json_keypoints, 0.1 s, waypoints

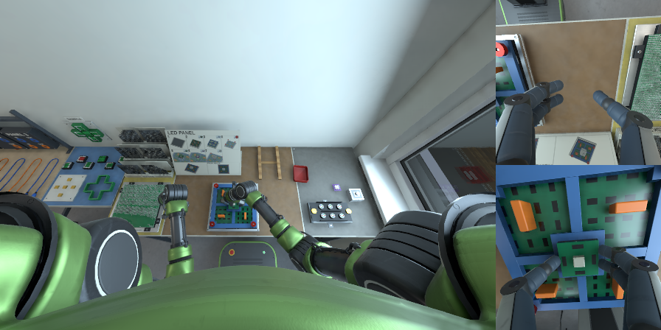R 374 81 900, 2 1 -100, 0 -100 -1, 55, tips 0 -36 145, 12 37 147, -12 36 146. L 333 352 977, 0 0 -100, 14 99 0, 44, tips 0 31 145, 12 -30 147, -12 -30 146. Base. Head 0 60. Camera 98 1 1815, 50 0 -87, 0 -100 0
{"right": {"points": [371.7, 79.7, 1019.8, 374.3, 118.6, 900.3, 374.6, 43.7, 899.4], "thumb": [0.0, -35.5, 145.3], "index": [11.5, 36.6, 146.5], "middle": [-11.5, 36.3, 146.4]}, "left": {"points": [333.0, 352.3, 1097.3, 337.6, 383.8, 977.3, 328.4, 320.7, 977.3], "thumb": [0.0, 30.9, 145.3], "index": [11.5, -30.3, 146.8], "middle": [-11.5, -29.8, 146.4]}, "base": [0.0, 0.0, 0.000], "head": [0.000, 1.049]}

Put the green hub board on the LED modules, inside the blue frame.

{"right": {"points": [373.0, 81.1, 1021.5, 374.4, 119.4, 901.6, 374.5, 43.6, 901.4], "thumb": [0.0, -37.2, 145.2], "index": [11.5, 37.7, 146.4], "middle": [-11.5, 37.4, 146.3]}, "left": {"points": [332.5, 351.5, 1097.7, 337.1, 383.2, 977.7, 327.9, 319.8, 977.7], "thumb": [0.0, 30.0, 145.0], "index": [11.5, -30.5, 146.7], "middle": [-11.5, -30.0, 146.3]}, "base": [0.4, -0.4, 0.000], "head": [-0.016, 1.046]}
